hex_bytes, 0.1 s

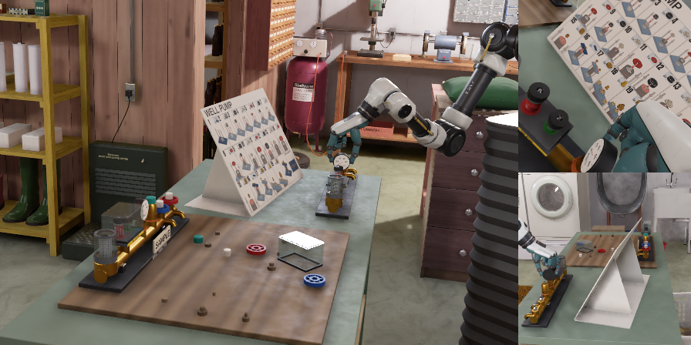R 261 488 1852, -2 100 0, -100 -2 -1, 26, tips 16 19 125, 14 75 125, 6 45 62, -10 43 56, -22 42 51. Base. Camera 1482, 1 28 96, 100 -4 0

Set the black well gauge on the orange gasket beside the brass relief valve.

7FF7F97FE8067F8A6BE237F37F7800800800800800800800800800800800800800800800800
